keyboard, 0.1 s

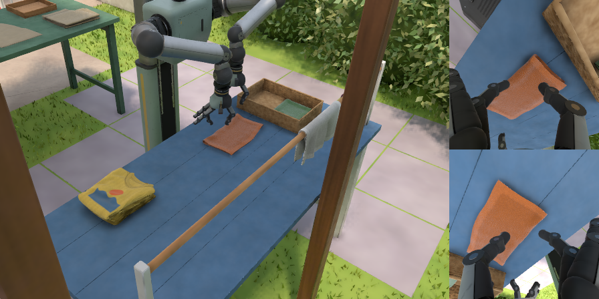R 8 1012 1509, -4 100 6, -100 -4 -7, 49, tips 0 -34 145, 23 103 129, 0 33 147, -23 103 129. L 76 1022 1697, 0 100 -9, 100 1 8, 49, tips 0 34 145, 23 -103 129, 0 -33 147, -23 -103 129. Base. Camera 1908, 2 61 79, 100 -3 0

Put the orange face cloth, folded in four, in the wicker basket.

R> d11 r2 s1 q4 L> a3 r2 s7 q4
